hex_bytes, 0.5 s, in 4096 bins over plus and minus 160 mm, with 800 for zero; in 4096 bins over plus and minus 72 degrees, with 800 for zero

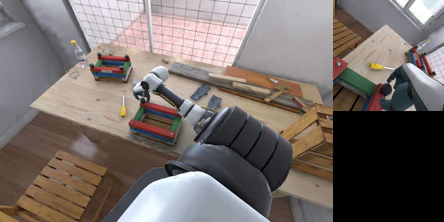R -136 633 538, 1 100 1, -93 0 37, 26, tips 15 19 124, 15 75 125, 6 44 74, -10 41 66, -22 40 59. Base. Head -51 54. Camera 793, 0 81 59, 100 0 0

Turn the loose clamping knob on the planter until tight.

7ED81180F8047F327DBA380080080080080080080080080080080080080B7F380C800800800800800
